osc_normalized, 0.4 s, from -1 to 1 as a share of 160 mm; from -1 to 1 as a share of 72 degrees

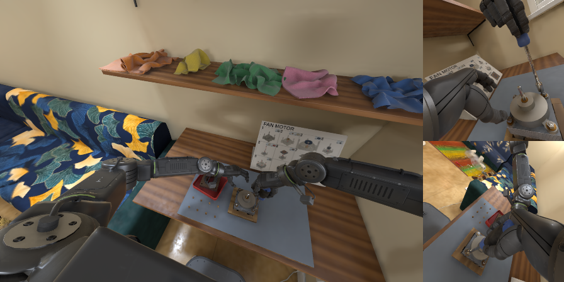R 403 -77 247, -6 -8 -99, -2 100 -8, 20, tips 13 21 104, 21 53 106, 5 55 105, -9 36 47, -18 35 43. L 477 6 152, -2 -52 -85, -52 73 -43, 49, tips 13 -8 104, 20 -70 106, 5 -70 105, -8 -34 55, -18 -33 50. Base. Camera 131 27 753, 66 23 -71, 33 -94 0

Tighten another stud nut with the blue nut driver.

[-0.003, -0.005, 0.002, 0.004, 0.012, 0.455, 0.87, 0.000, 0.000, 0.000, 0.000, 0.000, 0.000, 0.000, 0.000, 0.000, 0.000, 0.000, 0.000, 0.000, 0.000, 0.000, 0.002, 0.000, -0.001, 0.000, 0.000, 0.000, -0.23, 0.000, 0.000, 0.000, 0.000, 0.000, 0.000, 0.000, 0.000, 0.000, 0.000, 0.000, 0.000, 0.000, 0.000, 0.000, 0.000, 0.000, 0.000]
